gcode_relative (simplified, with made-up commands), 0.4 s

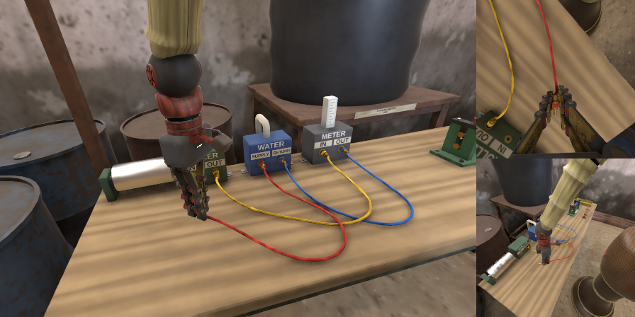R 550 246 932, 0 0 -100, -74 67 0, 11. Base. Camera 133 233 1260, 87 -17 -47, -22 -97 -7

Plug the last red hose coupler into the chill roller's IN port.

G91 G1 X46.7 Y3.1 Z-1.5 A-0.3 B0.2 C-16.2 S0.2
